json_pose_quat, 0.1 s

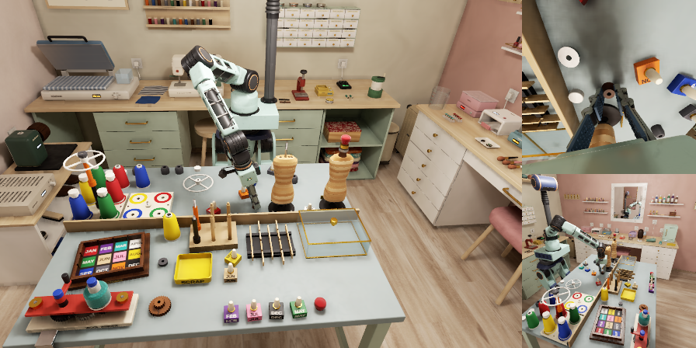R 550 16 889, -5 25 -97, -97 -23 0, 24. Base. Camera 1508 -73 1683, -82 9 -57, 9 100 3
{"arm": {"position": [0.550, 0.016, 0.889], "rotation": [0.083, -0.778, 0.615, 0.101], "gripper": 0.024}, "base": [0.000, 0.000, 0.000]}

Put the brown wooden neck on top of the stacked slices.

{"arm": {"position": [0.550, 0.016, 0.891], "rotation": [0.083, -0.775, 0.618, 0.100], "gripper": 0.014}}
